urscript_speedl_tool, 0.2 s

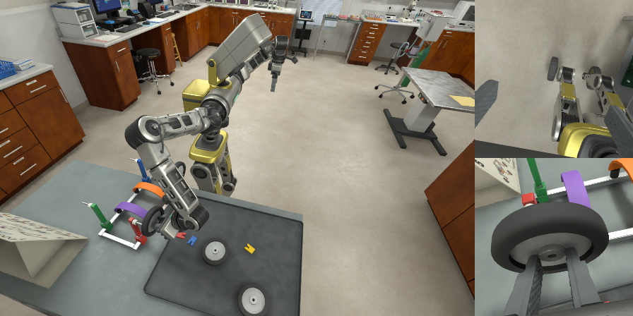R -251 714 423, -75 61 26, 33 0 94, 25. L 222 495 1143, 0 100 0, -23 0 -97, 110. Base. Camera 883, 3 67 74, 100 -5 0

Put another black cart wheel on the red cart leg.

speedl(in_tool([-0.026, -0.063, 0.030, 0.00, 0.00, 0.00]), a=5) # right
rq_move(255) # right
speedl(in_tool([0.000, 0.000, 0.000, 0.00, 0.00, 0.00]), a=5) # left
rq_move(0) # left
set_base([0.000, 0.000, 0.00])
